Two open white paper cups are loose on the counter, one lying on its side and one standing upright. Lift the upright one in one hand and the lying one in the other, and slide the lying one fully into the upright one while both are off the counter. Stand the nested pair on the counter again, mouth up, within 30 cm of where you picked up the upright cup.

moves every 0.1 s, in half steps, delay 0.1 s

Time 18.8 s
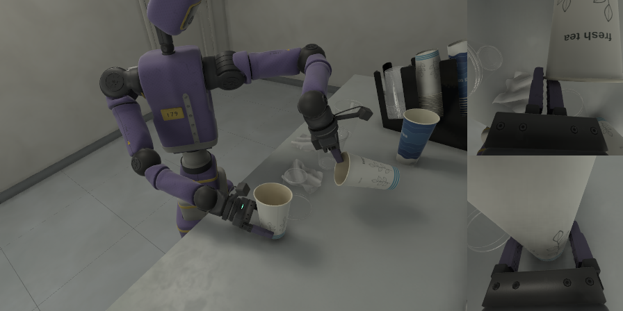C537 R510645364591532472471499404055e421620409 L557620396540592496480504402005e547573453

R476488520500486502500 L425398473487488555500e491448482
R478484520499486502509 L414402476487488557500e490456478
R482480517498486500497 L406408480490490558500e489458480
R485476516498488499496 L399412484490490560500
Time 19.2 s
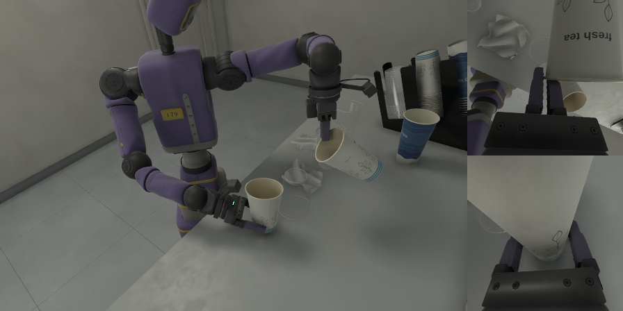C537 R505643368593534483482499402054e415621408 L542598390501599488490488401005e546563450

R487472514498490499509 L393416485490490560500
R489468513497490497500 L390418488492490560500
R492466510497492497497 L391422492494492559500
R494466510498494499500 L396432495496494557500
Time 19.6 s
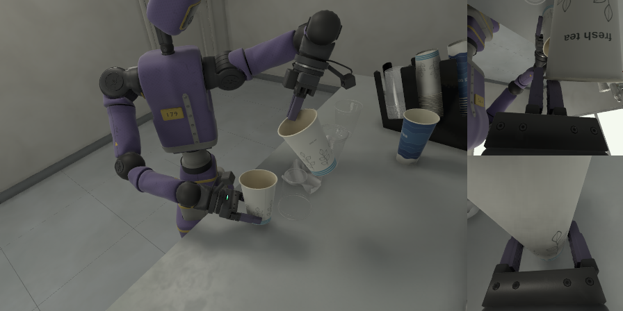C537 R502638370594532490490497401053e411620407 L520580386461590480504481402005e544556448

R496470509500494498500 L408444496496496550500
R498476507500496498509 L428462499498496542500
R499480504 L449478502500498533500
R499488502 L472488503499498519500
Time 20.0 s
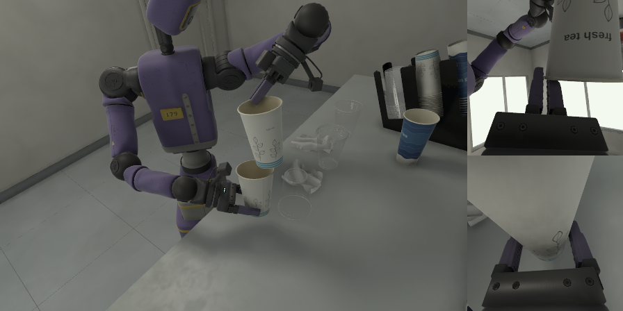C537 R502632372595531494494496400054e409619405 L501568385432569476515482403005e543555448

hold
L496500501500500502500
L497500503
hold
